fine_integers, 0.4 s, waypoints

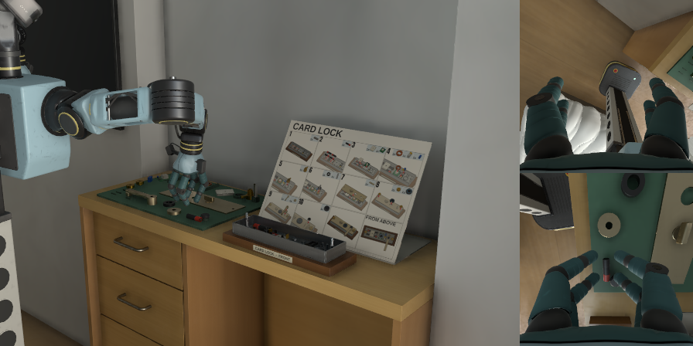R 334 -326 68, 2 15 -99, 99 -12 0, 21, tips 19 -19 131, 19 18 131, -19 19 131, -19 -18 131. L 299 301 257, 0 0 -100, 39 -92 0, 112, tips 19 66 131, 19 -66 131, -19 -66 131, -19 66 131. Base. Camera -967 -1399 613, 81 52 -27, 54 -84 0
33396,-32638,6818,-22758,-20093,-1730,2078,1861,-1871,13111,1857,1827,13106,-1857,1880,13108,-1857,-1812,13072,29880,30100,25655,-30789,-6215,-30,11170,1857,6609,13105,1857,-6607,13105,-1857,-6607,13105,-1857,6612,13102,0,0,0

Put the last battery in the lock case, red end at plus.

33215,-33468,2518,-23110,-20427,-1066,2052,1861,-1877,13108,1857,1837,13101,-1857,1876,13059,-1857,-1760,13096,29874,30105,25653,-30790,-6215,-30,11170,1857,6610,13104,1857,-6607,13105,-1857,-6607,13105,-1857,6613,13102,0,10,-2
